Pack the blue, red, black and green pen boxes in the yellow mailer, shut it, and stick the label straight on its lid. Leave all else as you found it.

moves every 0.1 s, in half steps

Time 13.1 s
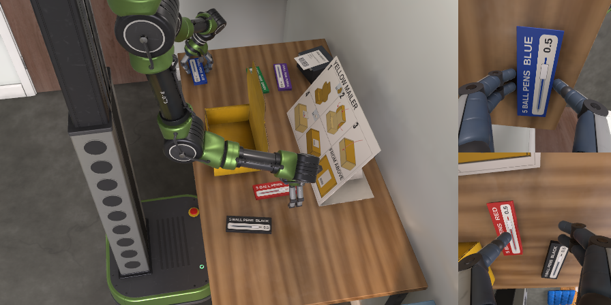C551 R549839482500600500519500402072t500455646i512544647m488544647e471754466 L468857642500600500402500479055t500536645i512464646m488464646e446754584

L497504499t500495500i500505500m500505500
Lt500495500i500505500m500505500
Lt500499500i500500501m500505500
Lt500497500i500502500m500502500
L497496499t500493498i500505499m500505499
L497480499t500488498i500508499m500508499
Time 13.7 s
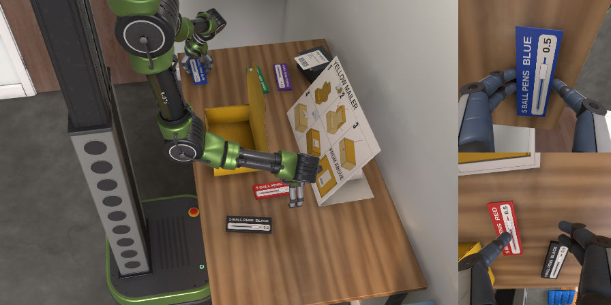C551 R549839482500600500519500402072t500455646i512544647m488544647e471754466 L468856642500600500402500479050t500533645i512466646m488466646e446754584

L497454499i500509499
L499422498t500489498i500510499m500509499
L498414497
L499424498i500510498m500510498
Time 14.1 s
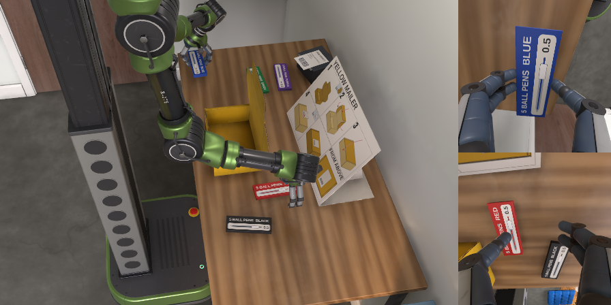C551 R549839482500600500519500402072t500455646i512544647m488544647e471754466 L468845642500600500402500479049t500532645i512466647m488466647e443755579

L497448499
L497472499
hold
hold
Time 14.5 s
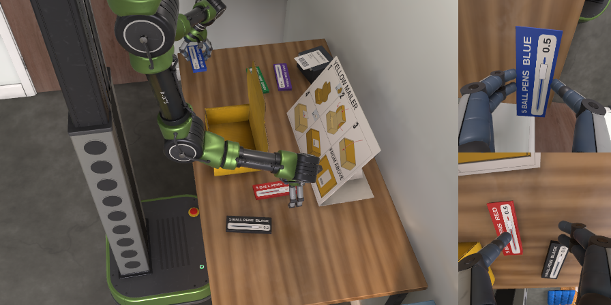C551 R549839482500600500519500402072t500455646i512544647m488544647e471754466 L468840642500600500402500479049t500532645i512467647m488467646e441755577

hold
hold
R498500504 L504498491500508500500
R496500509 L510496478500520500500
R496500521 L521492457500538500500
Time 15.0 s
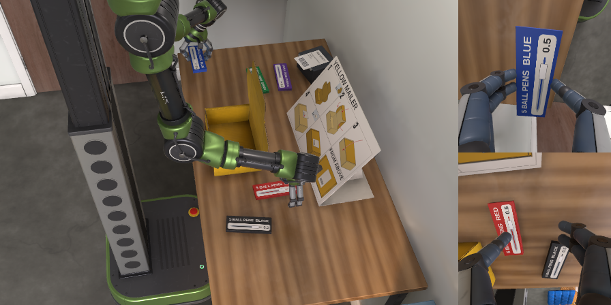C551 R549840482500600500519500402072t500455646i512544647m488544647e471754466 L469840641500600500401500483049t500532645i512467647m488467646e441755576

R495498531 L530488437500556500500
R495498543 L539486418500574500500
R494500548501500502500 L544484403498586501500
R494500553 L545482398498594501500
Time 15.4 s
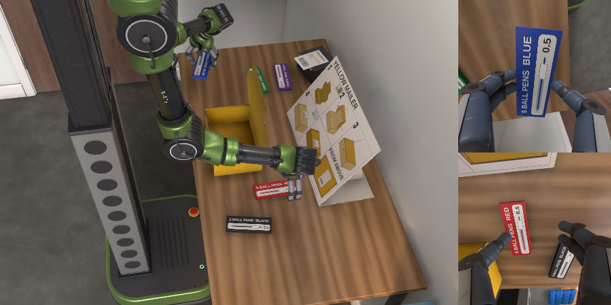C551 R548840489500600500519500402072t500455646i512544647m488544647e470754467 L475837628499600500403499522049t500532645i512467647m488467646e433754568

R492500552 L543480397498596501500
R490500548 L538478400497598499500
R489500539 L531476401496598498500
R491498527 L525472403496598498500
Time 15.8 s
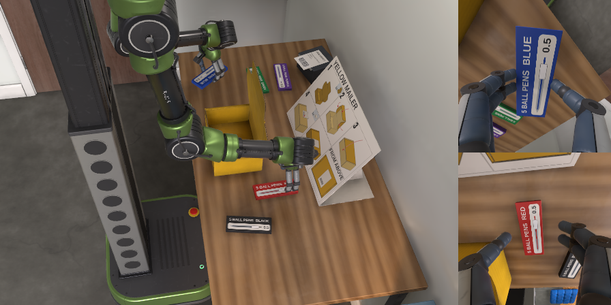C551 R547840497499600500519500402072t500455646i512544647m488544647e470754468 L483834611498600500431498572049t500532645i512467647m488467646e420752567

R495498515 L524472404495598496500
L520472406495600496500
L517474405495600496500
R498500501 L517476405495600496500
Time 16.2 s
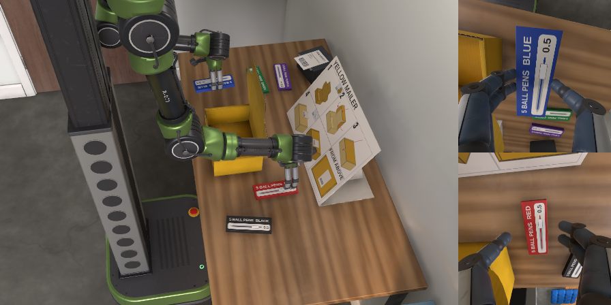C551 R546840499500600500519500402072t500455646i512544647m488544647e470754468 L486830596498600500476500597049t500532645i512467647m488467646e408749574

L518478403495600496500
L520482401496600498500
L525486398496598498500
L529492398498596497500
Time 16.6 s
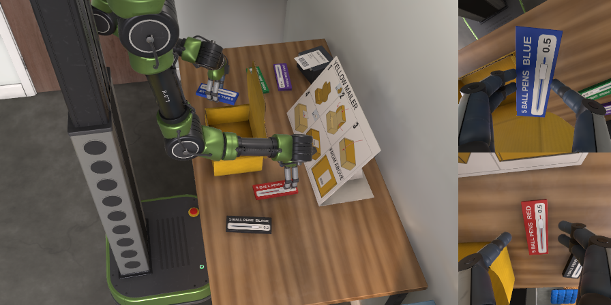C551 R546840500500600501519501402072t500455646i512544647m488544647e470754468 L490826578499600499541501591049t500532645i512467647m488467646e404747586

L536496394499596498500
L540504392499596498500
L544512391499592498500
L542518400499584498500
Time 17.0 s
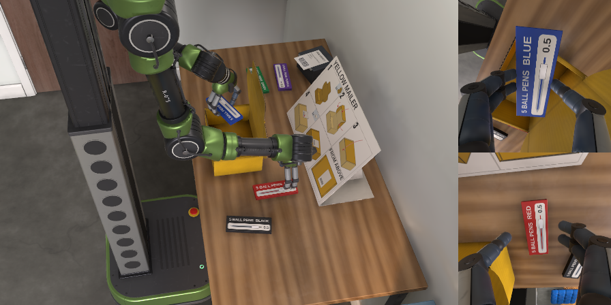C551 R546840500500600501519501402072t500455646i512544647m488544647e470754468 L497826560499600500584501554049t500532645i512467647m488467646e411748593

L539522413499574498500
L528520434499558498500
L520516455499540498500
L511510475497522499500
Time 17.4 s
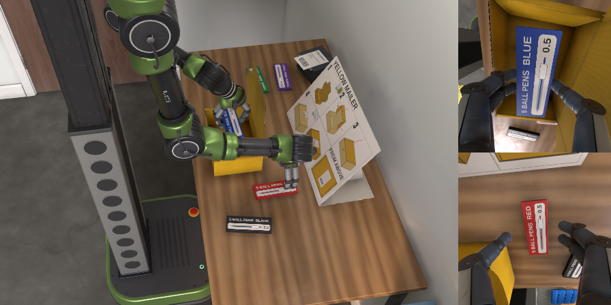C551 R546840499500600501519501402072t500455646i512544647m488544647e470754468 L502830548500600501598500522049t500532645i512467647m488467646e418751591

hold
hold
hold
hold
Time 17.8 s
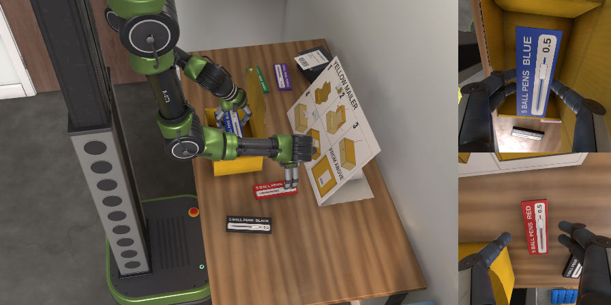C551 R546840500500600501519501402072t500455646i512544647m488544647e470754468 L503831546500600500599500515049t500532645i512467647m488467646e418751591

L499508498
L497518499
L497536499
L497552499
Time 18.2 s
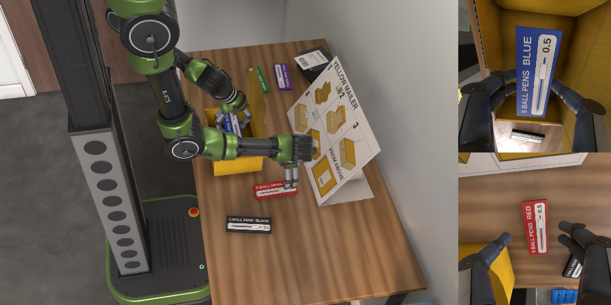C551 R546840499500600501519501402072t500455646i512544647m488544647e470754468 L503835546500600500599500516049t500532645i512467647m488467646e419751590

L496568498
L496576498
L496576498
L499568498
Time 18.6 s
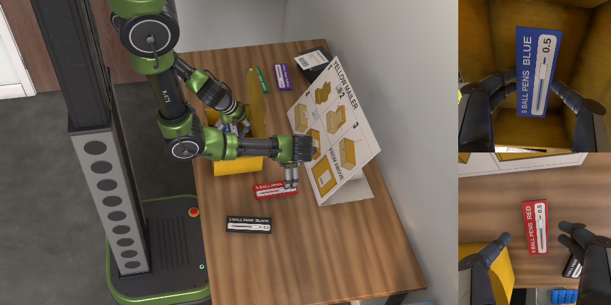C551 R546840499500600501519501402072t500455646i512544647m488544647e470754468 L503848545499600500599501516049t500532645i512467647m488467646e423752588

L497556499500498500500
L497544499t500492499i500507499m500507499
L497532499t500497500i500502500m500502500
L499520498t500501500i500499500m500499500
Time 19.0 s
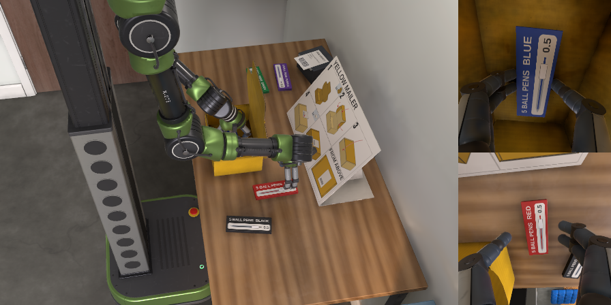C551 R546840499500600501519501402072t500455646i512544647m488544647e470754468 L503855545499600500599501516050t500533646i512466647m488466647e426753585

Lt500502500i500498500m500498500
Lt500503500i500497500m500497500
L498502501t500504500i500496500m500496500
Lt500508500i500493500m500494500
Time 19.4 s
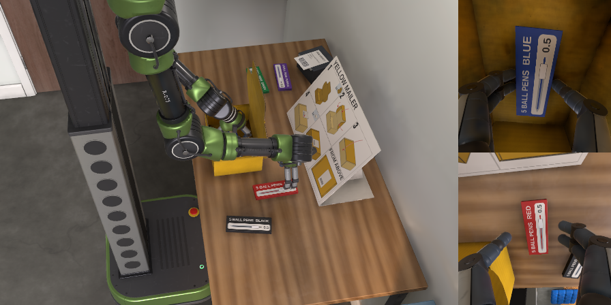C551 R546840499500600501519501402072t500455646i512544647m488544647e470754468 L503856545500600500599500516054t500535645i512464647m488463647e427753585

Lt500509500i500492500m500496500
Lt500509500m500498500
Li500494500
R497502499 L497496502t500504500
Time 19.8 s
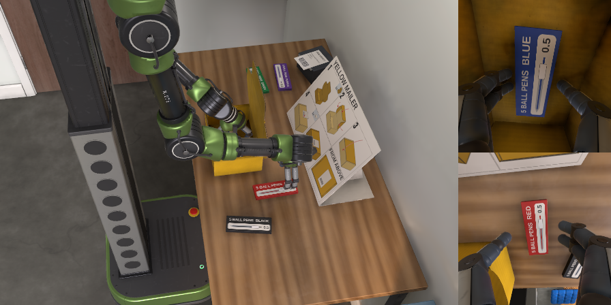C551 R546840499500600501519501402072t500455646i512544647m488544647e470754468 L503856545499600500599501516068t500544645i512458646m488460647e427753585

R497506499 L496486500
R497518499t500501500i500499500m500499500 L497468499t500498500i500501500m500501500
R500530500499500498500 L497448499t500492500i500507500m500505500
R499542498t500502500i500498500m500498500 L498426501t500497500i500503500m500499500
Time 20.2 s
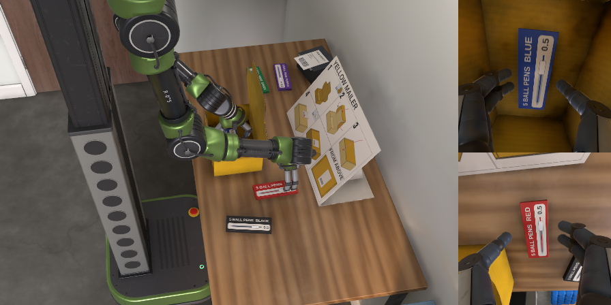C551 R546844499500600500519500402071t500455646i512543647m488543647e471754468 L503850545499600500599501517064t500541645i512459646m488462647e425753586

R499550498t500506500i500495500m500495500 L498408501t500497500i500503500m500501500
R499552498t500502500i500499500m500499500 L494402509500500496500
R499550498500500500500 L485406521500500488500t500499500m500499500
R497544499t500498500 L475420543502502480500t500502500i500499500m500498500
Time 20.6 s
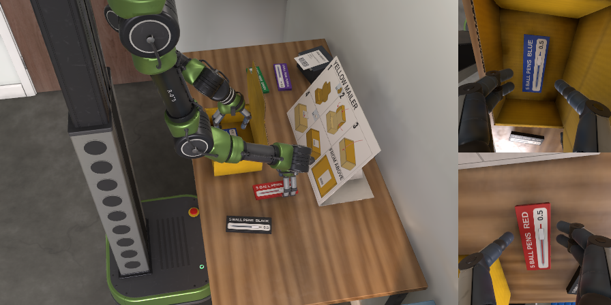C551 R546852499500600500519500402066t500458646i512541647m488541647e476753469 L502836547502600500599498517063t500540645i512460646m488461647e418751591

R498534501 L467436565503502470500t500503500i500498500m500497500
R497524499t500505500i500495500m500495500 L466452586502500461500t500504500i500497500m500496500
R498514501t500505500 L470462600504500456500m500497500
Rt500505500i500495500m500495500 L477476605505500457500t500502500i500498500
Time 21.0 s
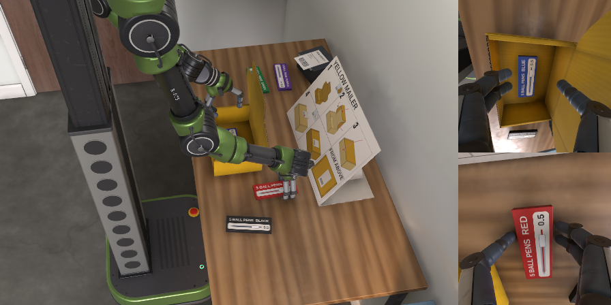C551 R546857499500600500519500402060t500461646i512539647m488539647e479752470 L498825562525597502595475516070t500544645i512457646m488457647e402743601

Rt500505500i500495500m500495500 L484490601505500462500
Rt500505500i500495500m500495500 L488504589506500471500m500499500
Rt500505500i500495500m500495500 L492516572506500480500
Rt500505500i500495500m500495500 L496522556507500489500
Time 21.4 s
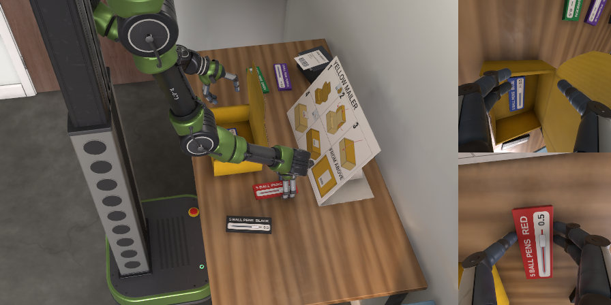C551 R546857499500600500519500402053t500465646i512535647m488535647e480752470 L497826578542591505590458515071t500545645i512457646m488457647e386737587

Rt500505500i500495500m500495500 L499526540
Rt500501500i500495500m500495500 L499524526503500501500
Rt500503499i500498500m500499500 L499516514
Rt500507498i500496499m500496499 L498508508501500502500
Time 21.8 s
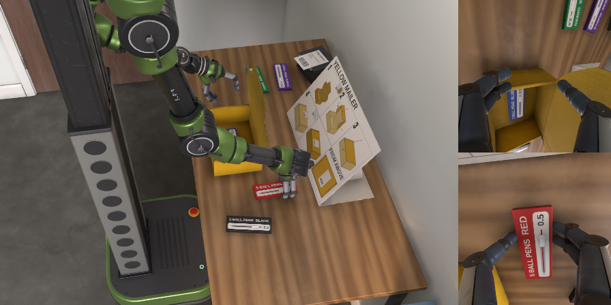C551 R546857499500600500519500402051t500466646i512534647m488534647e479752470 L497829582542591506589458515071t500545645i512457646m488457647e386738573

Rt500512498i500493499m500493499
Rt500512498i500491499m500491499
hold
R497504499i500490499m500490499
R497496499
R497482499
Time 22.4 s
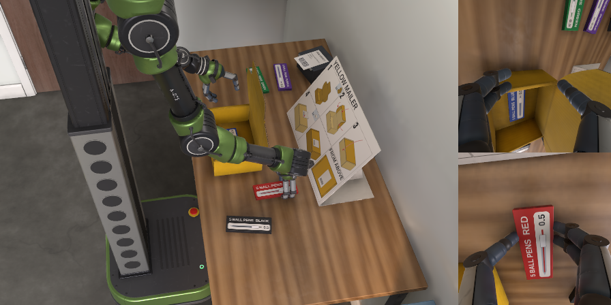C551 R546857499500600500519500402049t500468645i512534647m488534647e479752470 L496829582542591507590458515071t500545645i512457646m488457647e386738572

R497458499
R497426499
R497414499
R497422499
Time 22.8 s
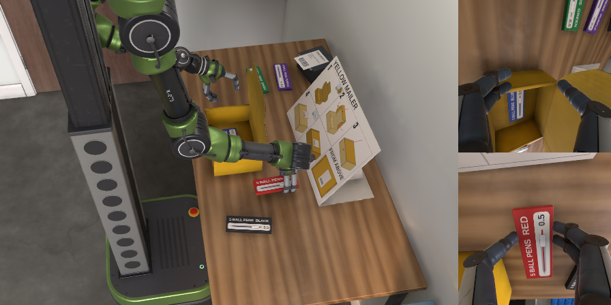C551 R546849499500600500519500402049t500468645i512534647m488534647e473754469 L497829582541591506590458515071t500545645i512457646m488457647e386738572

R497444499
R500470500
hold
hold
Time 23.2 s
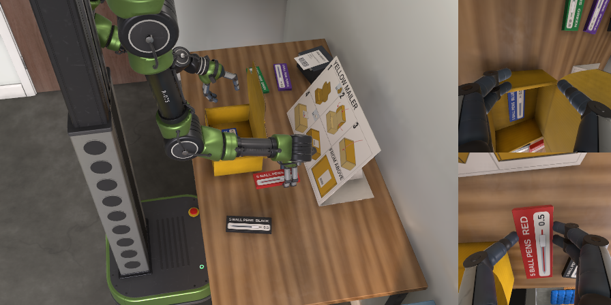C551 R546840499500600500519500402049t500468645i512534647m488534647e470754468 L496829582542591506590458515071t500545645i512457646m488457647e386738572

hold
hold
R500498488500490500500
R501498474500478500500
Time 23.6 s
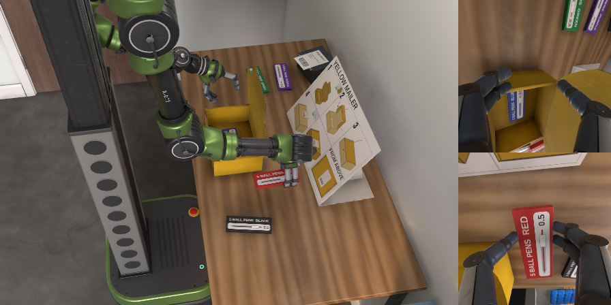C551 R546840499500600500521500402049t500468645i512534647m488534647e470754468 L497829582542591506590458515071t500545645i512457646m488457647e386738572

R498498450499458498500
R492498430497438495500
R482498417496420493500
R469500414494406490500
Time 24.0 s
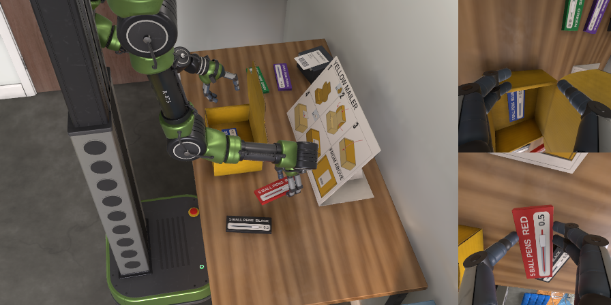C551 R545840488503600499551498414049t500468645i512534647m488534647e472754467 L497829582542591506590458515071t500545645i512457646m488457647e386738572

R451502422493400488500
R436504436492396486500
R423506453491394489500
R418504468492394491500
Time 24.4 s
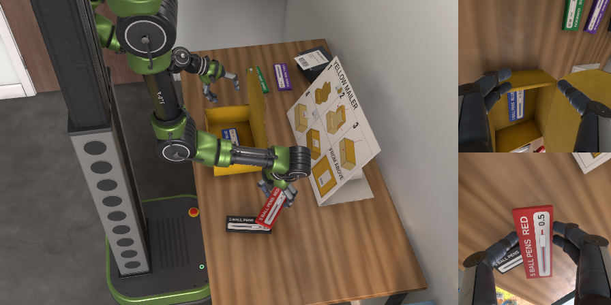C551 R538840477511599500587490451049t500468645i512534647m488534647e464755466 L497829582541591507590458515071t500545645i512457646m488457647e386738572

R413502485491392494500
R415500498491392496500
R415498510491390501500
R418494519490388503500
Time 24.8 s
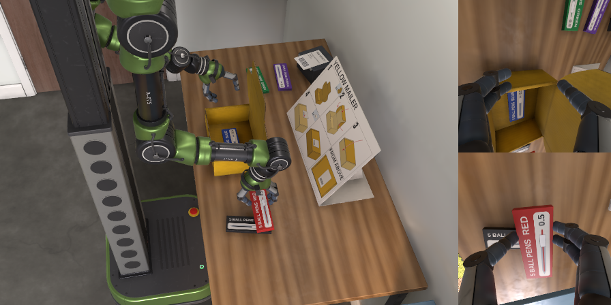C551 R522841475514599504597486522049t500468645i512534647m488534647e451755465 L496829582542591507590458515071t500545645i512457646m488457647e386738572

R421488527491388505500
R425482534490388506500
R427474542490388506500
R433468548490386506500
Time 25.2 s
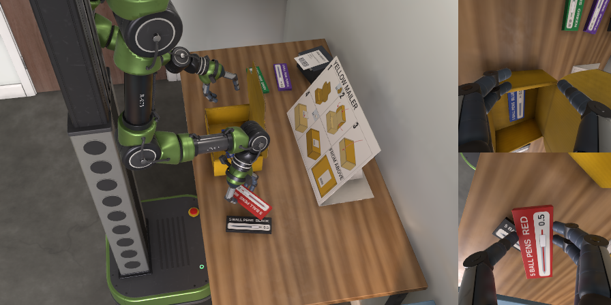C551 R508838481507600505562492578049t500468645i512534647m488534647e441753458 L496829582542591507590458515071t500545645i512457646m488457647e386738572

R439464553491386505500
R445462559491388505500
R452462567493388504500
R461462575495388503500
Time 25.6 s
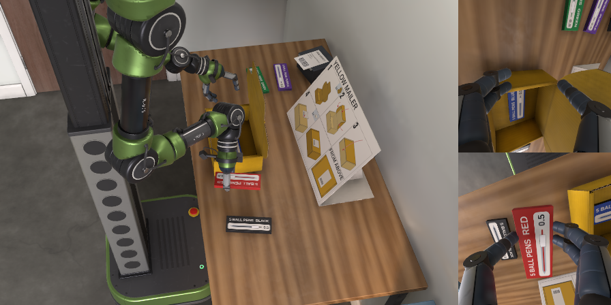C551 R498831491502600502498498600049t500468645i512534647m488534647e440751447 L496829582542591507590458515071t500545645i512457646m488457647e386738572

R474466584498388501500
R489472593500388500500
R502480604500388500500
R513488614500388500500
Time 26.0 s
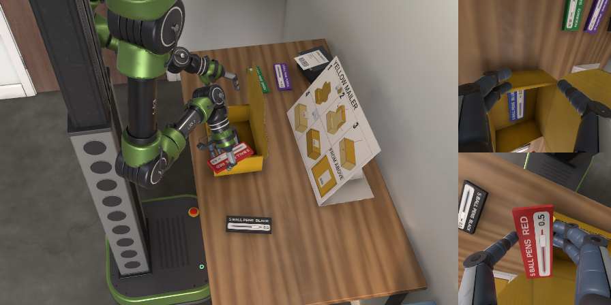C551 R495826506500600501436499577049t500468645i512534647m488534647e448752444 L496829582542591507590458515071t500545645i512457646m488457647e386738572

R523498619500386500500
R531508621500388500500
R536516614499394498500
R535522600499406498500
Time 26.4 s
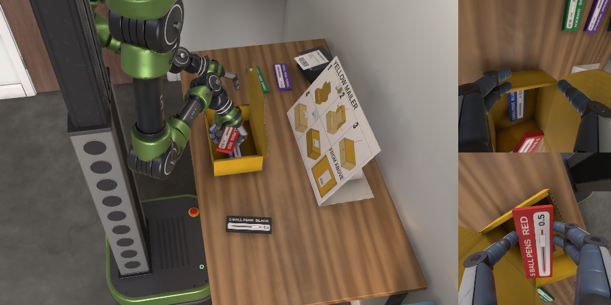C551 R500827527499600499402499520049t500468645i512534647m488534647e453754452 L496829582542591507590458515071t500545645i512457646m488457647e386738572

R530522576502428499500
R521518550503450501500
R511510526503472501500
hold
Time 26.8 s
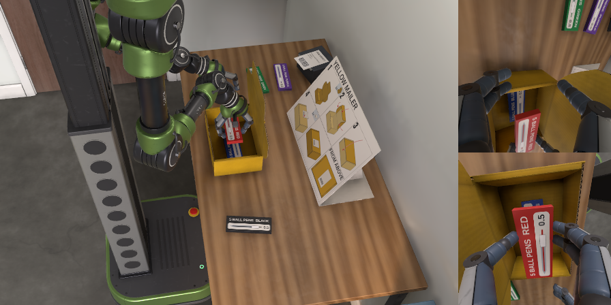C551 R504830538500600499401499485049t500468645i512534647m488534647e455754458 L496829582542591506590458515071t500545645i512457646m488457647e386738572

hold
hold
hold
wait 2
R502500499
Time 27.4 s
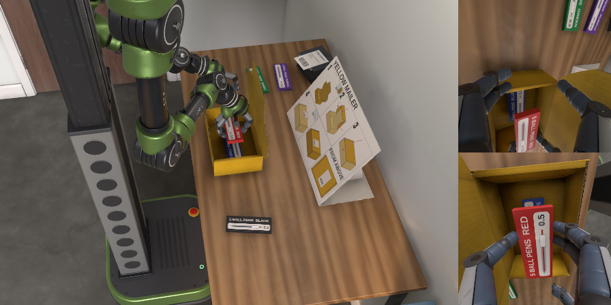C551 R504831538500600500401500483049t500468645i512534647m488534647e455754458 L496829582542591506590458515071t500545645i512457646m488457647e386738572

hold
hold
R499500498
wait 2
R500506500
R500516500
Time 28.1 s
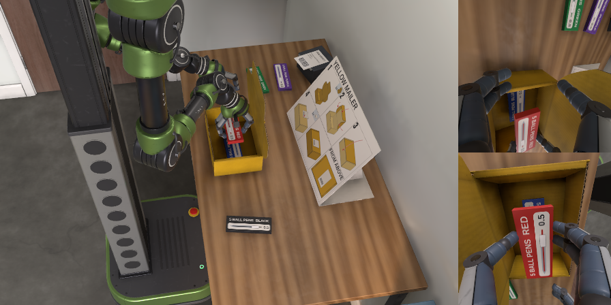C551 R504831538500600500401500483049t500468645i512534647m488534647e455754458 L496829582542591506590458515071t500545645i512457646m488457647e386738572

R500532500
R499546498500502500500
R499560498
R499568498502502499500
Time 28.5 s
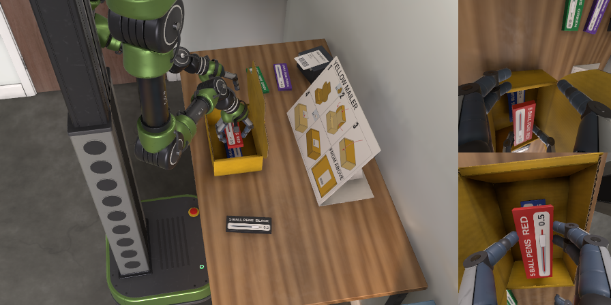C551 R504837538500600499401499484049t500468645i512534647m488534647e456755460 L496829582542591506590458515071t500545645i512457646m488457647e386738572

R500566500
R499560498
R499550498
R499538498t500507499i500493499m500493499
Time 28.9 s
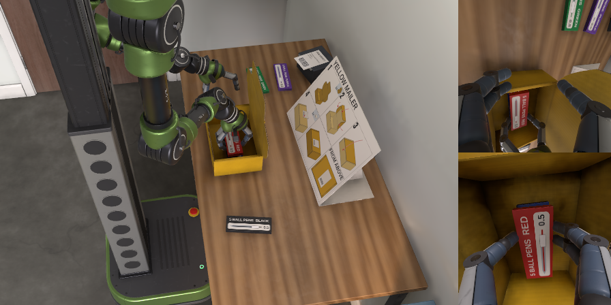C551 R504848538500600500401500484049t500468645i512534647m488534647e457755464 L496829582542591506590458515071t500545645i512457646m488457647e386738572

R499526498500502500500t500502500i500497500m500498500
R500516500t500499500i500501500m500501500
R500508500t500498500i500502500m500502500
Rt500497500i500504500m500503500
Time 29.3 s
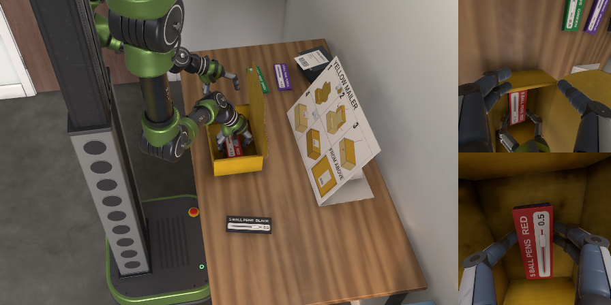C551 R504853538500600500401500485052t500466646i512535647m488535647e458755466 L496829582542591506590458515071t500545645i512457646m488457647e386738572

Rt500496500i500504500m500504500
Rt500493500i500505500m500506500
Rt500495500m500504500
hold
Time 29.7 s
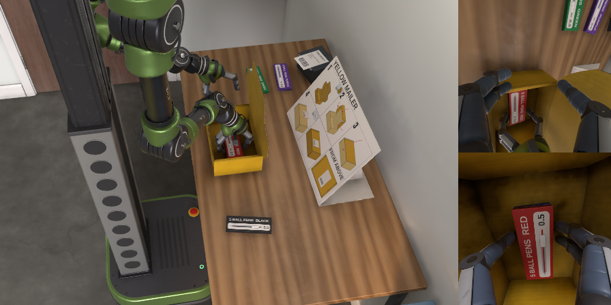C551 R504853538500600500401500485063t500460646i512540647m488540647e458755466 L496829582542591506590458515071t500545645i512457646m488457647e386738572

R499494498 L500496500502498499500
R499484498 L498488501
R499464498 L496476500503496498500
R500440500 L492466502505496497500
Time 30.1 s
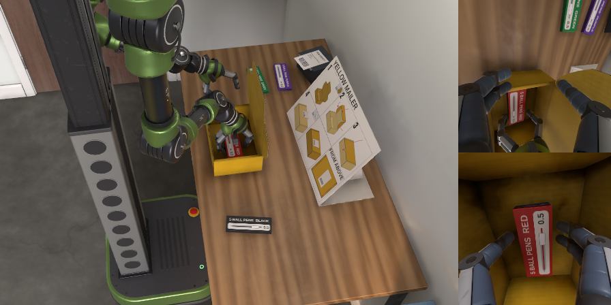C551 R504850538500600500401500485064t500459646i512540647m488540647e458755464 L496828583542590508589457515071t500545645i512457646m488457647e385737574

R500420496 L491460501504496500500
R498406489500504500500 L494460501
R499408475500512500500t500499500 L498464497500498504500
R497422453502522499500 L502470496499500505500
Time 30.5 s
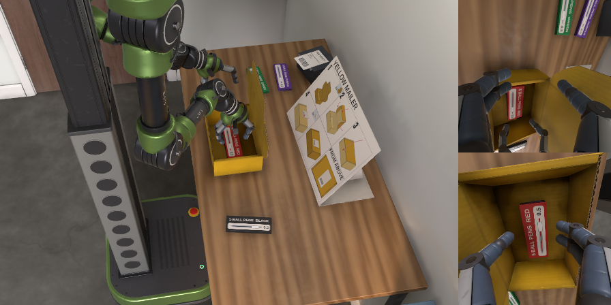C551 R504835536500600500401500488064t500459646i512540647m488540647e455754458 L495821583542590510589457516071t500545645i512457646m488457647e382735578

R498444427501534497500i500501500m500501500 L504476495498504504500
R499464405501544497500t500499500 L505480497496504500500
R503478393501552497500 L505484497496504498500
R509486387501554497500
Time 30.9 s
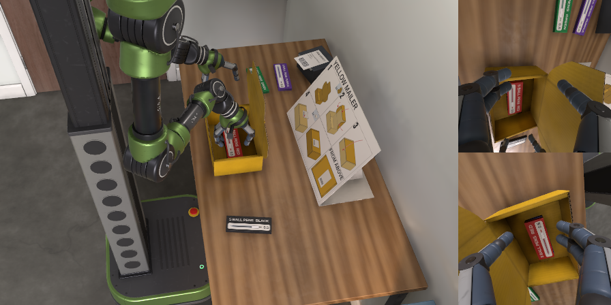C551 R504828522501600501401501511066t500458646i512541647m488541647e449753448 L496817582541591507590458516071t500545645i512457646m488457647e381734574

R519492388501556497500t500499500i500501500m500501500 L503496501
R530494391499556498500
R541498393499556498500t500499500i500501500m500501500
R552500396497556499500t500499500i500501500
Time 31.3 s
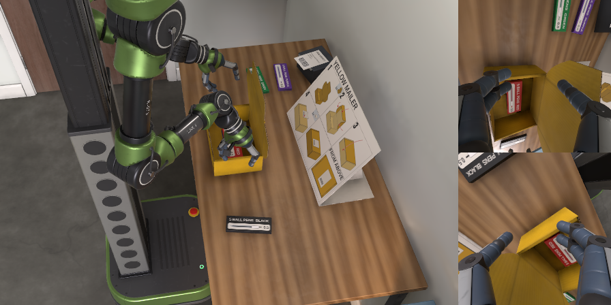C551 R509826503503600501410502543067t500457646i512542647m488542647e441750443 L496817582542591507589458515071t500545645i512457646m488457647e381734572

R559502396497556499500t500499500i500501500m500501500
R564502398497554499500
R567502399498554501500t500499500i500501500m500502500
R569502397498554501500i500501500
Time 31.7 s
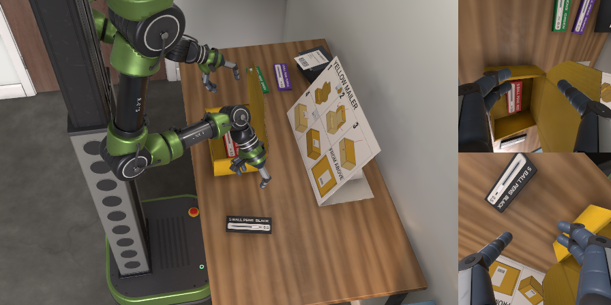C551 R519827485502600500429502570069t500456646i512542647m488542647e436751451 L496817582542591507589458515071t500545645i512457646m488457647e381734572

R571502396498554501500t500499500
R572502395497554499500t500499500i500501500
R572502395497554499500
R572500395497554499500
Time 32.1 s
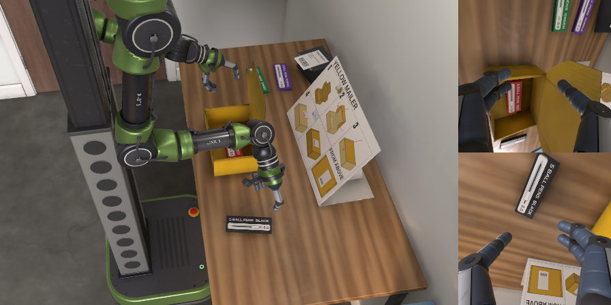C551 R531827467502600500455501589070t500456646i512543647m488543647e441753462 L497817583542591507589458515071t500545645i512457646m488457647e381734572

R572500395498552501500
R571500394498552501500
R569498397498550501500
R564498405498546501500
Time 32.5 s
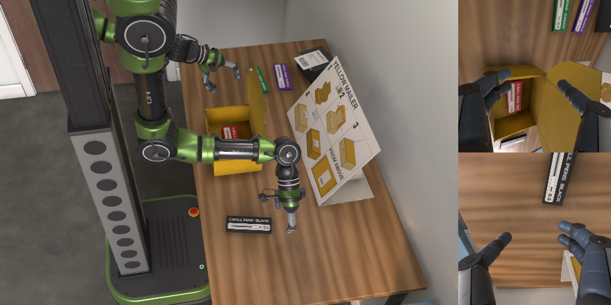C551 R542827452501600500481500598071t500455646i512543647m488543647e456755466 L497817583542591507589458515071t500545645i512457646m488457647e381734572

R551498422500538500500
R539498444500528500500
R521498466500518500500
R511498484
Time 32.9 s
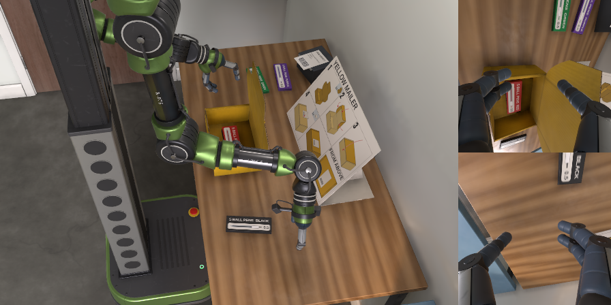C551 R551827438500600500504500600071t500455646i512543647m488543647e467754465 L497817582541591507589458515071t500545645i512457646m488457647e381734572

hold
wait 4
R498500501
hold
hold
